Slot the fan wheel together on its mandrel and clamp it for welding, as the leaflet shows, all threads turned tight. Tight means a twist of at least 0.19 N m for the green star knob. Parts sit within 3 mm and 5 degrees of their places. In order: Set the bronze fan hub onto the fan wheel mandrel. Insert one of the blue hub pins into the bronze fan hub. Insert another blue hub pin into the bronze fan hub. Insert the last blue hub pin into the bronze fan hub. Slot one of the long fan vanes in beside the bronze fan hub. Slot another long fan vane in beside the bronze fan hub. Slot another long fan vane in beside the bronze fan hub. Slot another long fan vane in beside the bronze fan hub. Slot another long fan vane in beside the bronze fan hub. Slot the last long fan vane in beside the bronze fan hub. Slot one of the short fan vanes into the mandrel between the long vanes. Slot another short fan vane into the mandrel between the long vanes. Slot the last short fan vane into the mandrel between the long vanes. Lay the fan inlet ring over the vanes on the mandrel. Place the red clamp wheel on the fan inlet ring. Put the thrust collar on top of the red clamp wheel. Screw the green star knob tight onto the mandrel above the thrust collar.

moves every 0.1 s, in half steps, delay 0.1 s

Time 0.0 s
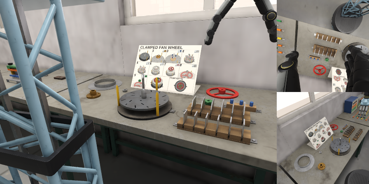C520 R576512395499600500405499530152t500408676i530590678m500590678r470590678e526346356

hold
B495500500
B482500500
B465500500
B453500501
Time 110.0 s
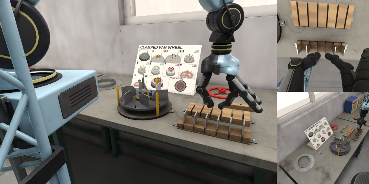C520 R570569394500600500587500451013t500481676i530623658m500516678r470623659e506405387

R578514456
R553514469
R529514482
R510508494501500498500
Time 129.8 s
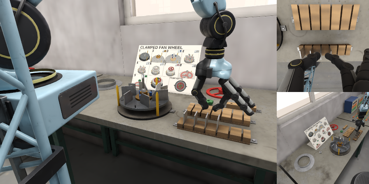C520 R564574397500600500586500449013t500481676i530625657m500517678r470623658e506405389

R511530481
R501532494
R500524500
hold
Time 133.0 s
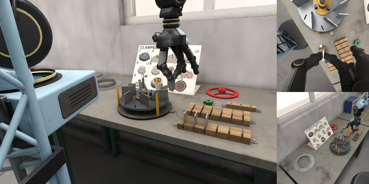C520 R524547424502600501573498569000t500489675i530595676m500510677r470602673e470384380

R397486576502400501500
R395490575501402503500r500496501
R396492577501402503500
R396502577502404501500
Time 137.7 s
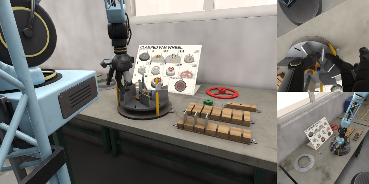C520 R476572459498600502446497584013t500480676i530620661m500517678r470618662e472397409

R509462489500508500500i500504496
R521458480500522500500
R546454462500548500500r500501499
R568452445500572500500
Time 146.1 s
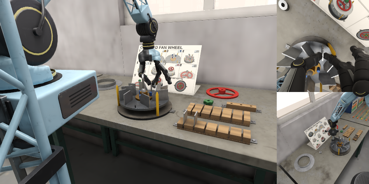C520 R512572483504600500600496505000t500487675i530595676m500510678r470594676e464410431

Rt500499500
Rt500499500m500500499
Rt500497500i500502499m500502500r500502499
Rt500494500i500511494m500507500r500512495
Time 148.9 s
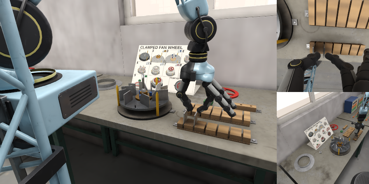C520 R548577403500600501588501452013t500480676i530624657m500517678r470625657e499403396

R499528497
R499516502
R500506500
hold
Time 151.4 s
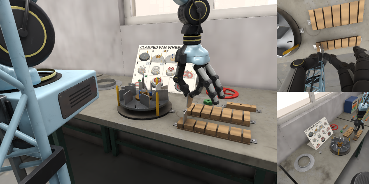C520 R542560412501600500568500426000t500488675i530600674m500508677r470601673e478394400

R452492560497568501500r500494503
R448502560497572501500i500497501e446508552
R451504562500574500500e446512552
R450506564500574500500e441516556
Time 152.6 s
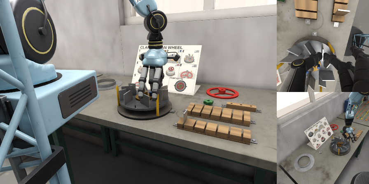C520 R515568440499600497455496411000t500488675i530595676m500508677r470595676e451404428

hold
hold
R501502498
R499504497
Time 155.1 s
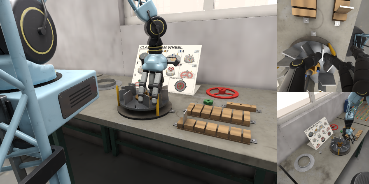C520 R515572440499600497455496411005t500484675i530596676m500512677r470597676e454406430

Rt500496500i500520489m500505500r500521487
Rt500499501i500519487m500502501r500519487
R500488500i500512491r500511491
R501474498i500509493r500509493
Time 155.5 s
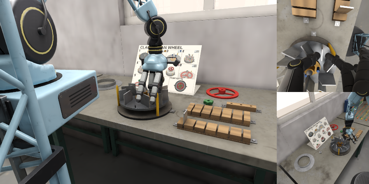C520 R515571440498600497455496411014t500480676i530619662m500517678r470620661e453405430

R508456495500496500500t500501500
R518444490500488500500i500503497r500503497
R533444480500470500500i500501499r500505496
R542458469500452500500
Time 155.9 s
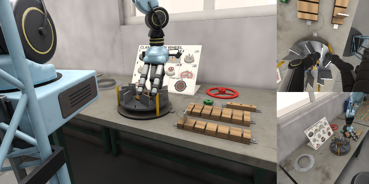C520 R518561438499600497464497407013t500480676i530624658m500517678r470620661e451400423

R546486458500438500500
R542510453503430499500
R539522451503426499500
R537524450500428500500
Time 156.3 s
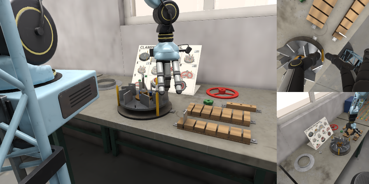C520 R527561429500600498511498401013t500480676i530625657m500517678r470623658e463397415

R536526452500430500500
R535528453502432501500
R536528452502434501500
R535528453502436501500
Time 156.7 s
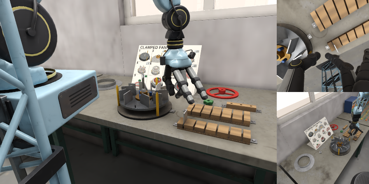C520 R534567419500600499557499418013t500480676i530625657m500517678r470623658e477397407

R533532457500436500500
R533536457500438500500
R527538467502454501500
R516540481503474499500
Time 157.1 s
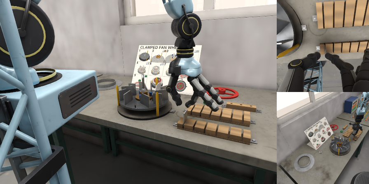C520 R541574411500600500585500448013t500480676i530625657m500517678r470623658e491401400

R504538493
R498530499
R498518499
hold
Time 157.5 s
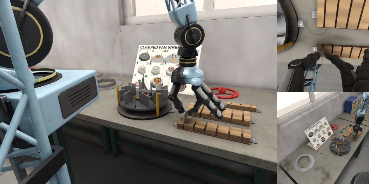C520 R541581410500600500588500452013t500480676i530625657m500517678r470623658e497404400

R500500500500500500500
hold
hold
hold
Rt500502500m500499500r500501499
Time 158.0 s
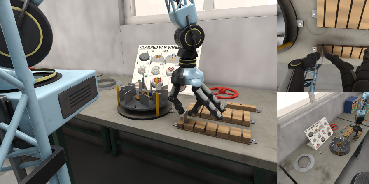C520 R541581410500600500588500452013t500481676i530625657m500517678r470623658e497404400

Rt500505500m500495500
Rt500505500
Rt500505500m500495500
Rt500505500m500495500r500502498
Rt500505500m500495500
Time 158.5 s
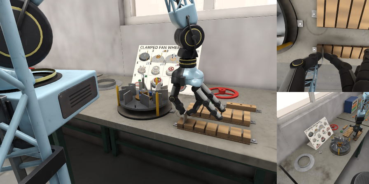C520 R541581410500600500588500452003t500486676i530625657m500512678r470622659e497404400

Rt500503500m500498500
Rt500506497i500497502m500490495r500501499
Rt500513493i500493506m500478488r500498502
Rt500520489i500493506m500469482r500494505
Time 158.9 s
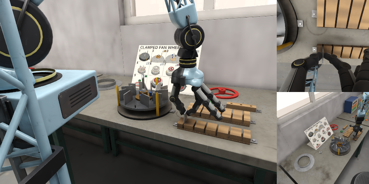C520 R541581410500600500588500452000t500488676i530622659m500510678r470621660e497404400

Ri500492506r500492506
R500490500i500492506r500491506
R499478502i500492506r500494505
R496462502500494500500i500492505r500498501
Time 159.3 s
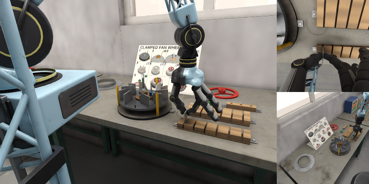C520 R541579410500600500588500452000t500489675i530613666m500510677r470608670e496403400

R491450507500484500500i500492505r500501499
R482442522500458500500i500492505r500499501
R472440539498428499500i500492505r500495503
R465442551498410499500i500492505r500495503
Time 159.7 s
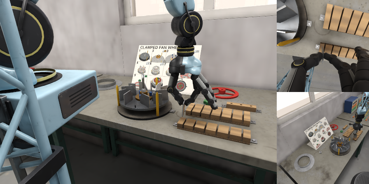C520 R538568414500600500598500478000t500489675i530604672m500510677r470607671e487396396

R463444555498404499500i500494503r500498501
R463446555500404500500r500498501
R464448556500404500500
R462450552500406500500i500498501r500497501
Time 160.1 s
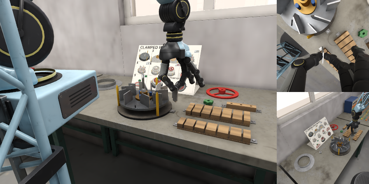C520 R530557425501600500589499545000t500489675i530598675m500510677r470604673e478390390

R458454547500406500500
R453460540500404500500i500497501r500497501
R449466535502404501500m500470483r500496502
R445474530502404501500r500495502
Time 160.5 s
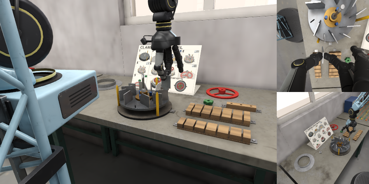C520 R521548434501600501540498591000t500489675i530595676m500510677r470600674e473385383

R441480525500406500500
R439490520500406500500r500496501
R436496518501404503500
R439502513501404503500
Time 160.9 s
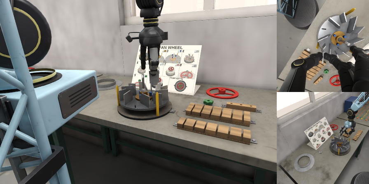C520 R509545438500600502474498596000t500489675i530594676m500510677r470595676e470383379

R438508507502404501500
R440516504500406500500
R444524499499406502500e525508496
R452540495499404502500
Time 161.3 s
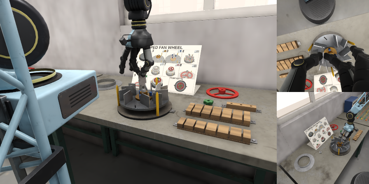C520 R496548439498600501419498558000t500489675i530594676m500510677r470594676e472384378

R461552488501406503500
R473568484501418503500
R486578485502434501500
R496570488500458500500
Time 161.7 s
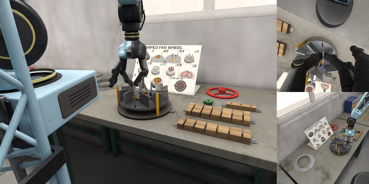C520 R490561436497600500400497503000t500489675i530594676m500510677r470594676e483390383

R499546495500482500500
R499522497500496500500
hold
hold
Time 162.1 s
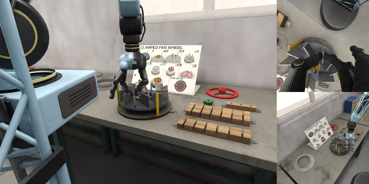C520 R490568436496600499400496494000t500489675i530594676m500510677r470594676e487393388

hold
R500502500
R502506501
R502508501
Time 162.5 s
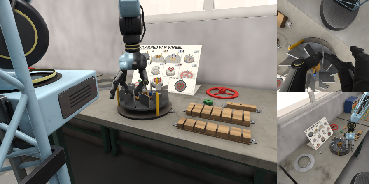C520 R490568436496600499400496495000t500489675i530594676m500510677r470594676e488394389

R500506500
R500504500
R500506500
R499508502
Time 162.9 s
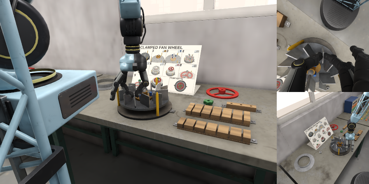C520 R490570436496600499400496495000t500489675i530594676m500510677r470594676e488394390

R500508500
R500508500
R500512500
R500514500
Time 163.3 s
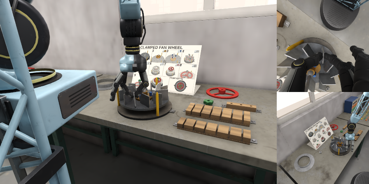C520 R490570436496600499400496495000t500490674i530594676m500510677r470594676e488395391

hold
hold
R502504501
R500494500
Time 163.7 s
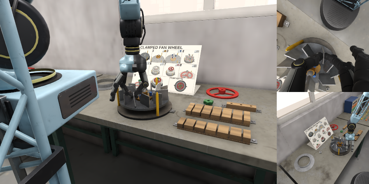C520 R490570436496600499400496495000t500490674i530594676m500510677r470594676e488395391

R500484500
R498478499
R498482499
R500494500
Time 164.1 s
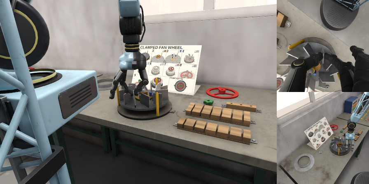C520 R490567436496600499400496495000t500490674i530594676m500510677r470594676e487393388

R502502501
R502506501
R500506500
R500506500
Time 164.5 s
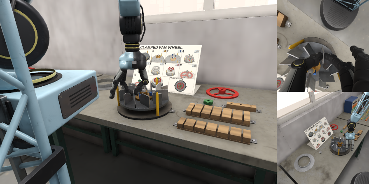C520 R490568436496600499400496495000t500490674i530594676m500510677r470594676e487393388

hold
hold
hold
R500502500501500503500
R501506498500500504500
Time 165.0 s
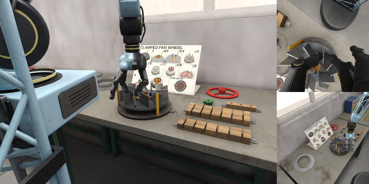C520 R490568436496600499400496495000t500490674i530594676m500510677r470594676e488394388

R501508498500500504500
R500506500
R500506500
R500506500
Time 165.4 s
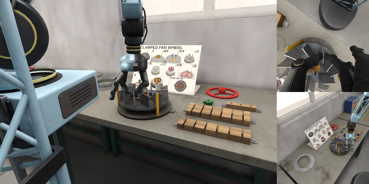C520 R490570436494600499400494495000t500490674i530594676m500510677r470594676e491395388

R500508500
R500508500
R500508500
R500508500
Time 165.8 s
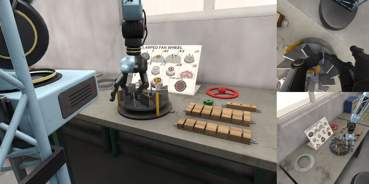C520 R490572436494600499400494495000t500490674i530594676m500510677r470594676e491396390

R500506500
R500504500
R500502500
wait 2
Rt500509496m500484493
Rt500499500m500499500
Rm500501500
hold
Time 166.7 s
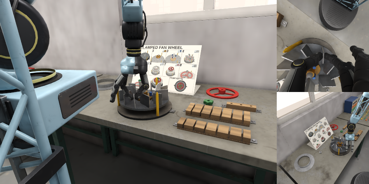C520 R490572436494600499400494495000t500488675i530594676m500512678r470594676e492397391

Rt500499500
Ri500502499m500500499r500502499
Rt500496500m500503500
Rt500496500m500504500
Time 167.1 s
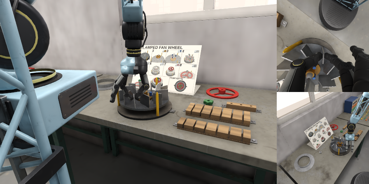C520 R490573436494600499400494495003t500487675i530595676m500513677r470595675e492397391

Rt500496500m500503500
Ri500513493r500512494
R500492500t500498501i500517491m500501500r500519489
R500478500t500498501i500517490
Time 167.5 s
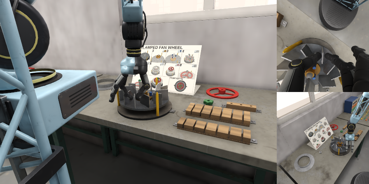C520 R490572436494600499400494495010t500483675i530605671m500516677r470605671e492397391

R496466507t500498501i500516489r500517489
R489462519i500513490r500512491
R474464547i500510492
R457466579r500503497
